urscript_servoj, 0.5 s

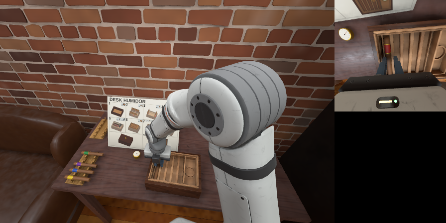R joints -49 22 124 -1 35 41, 339 318 87, 0 -1 -100, 14 -99 1, 19. Torso joints 445. Base. Camera 5 175 707, 74 22 -64, 29 -96 0
servoj([-0.8536, 0.3769, 2.1603, -0.0093, 0.6064, 0.7165])
rq_move(212)
set_torso([0.445])
set_base([0.000, 0.000, 0.0000])

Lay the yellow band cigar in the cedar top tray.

servoj([-0.9376, 0.3557, 2.0834, -0.0083, 0.7012, 0.6400])
rq_move(205)
set_base([0.000, 0.000, -0.0003])
